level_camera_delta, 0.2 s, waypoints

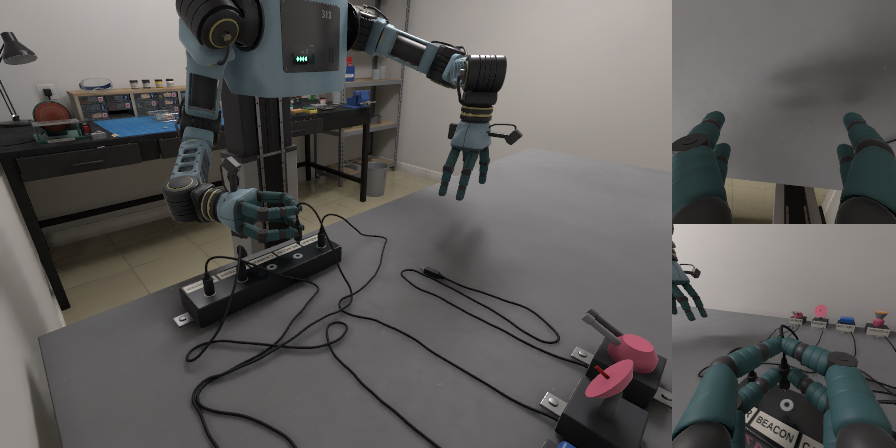R -67 248 531, 94 2 -34, -34 0 -94, 0, tips 19 -6 128, 19 3 127, -19 11 129, -19 -10 129. L 280 252 730, 0 100 0, -63 0 -77, 112, tips 19 66 131, 19 -66 131, -19 -66 131, -19 66 131. Base. Camera 349, 0 43 90, 100 -1 0

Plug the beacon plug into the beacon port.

R498509498501500500500t500526482i500465468m500457463r500543463 L500500500 B500500500
